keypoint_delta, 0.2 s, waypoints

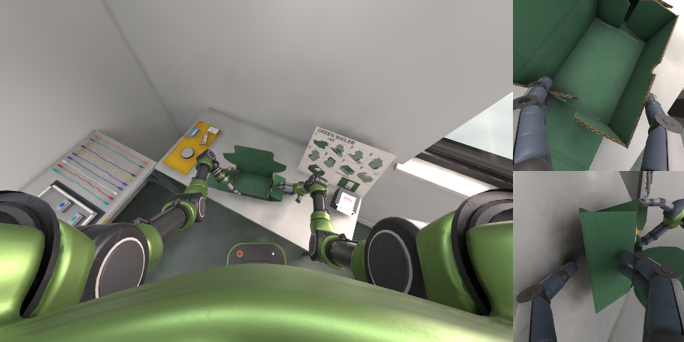R 146 945 376, -84 50 19, -49 -86 11, 60, tips 0 -39 145, 12 38 147, -12 38 147. L -112 919 412, 59 80 8, 18 -3 -98, 126, tips 0 75 145, 12 -73 147, -12 -74 147. Base. Head 0 62. Camera 992, 0 88 47, 100 0 0

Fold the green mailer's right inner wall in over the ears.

R494501503501503499498494500t500500500i500500500m500501500 L501506499500494500506504480t500498500i500488494m500538507 B500500500
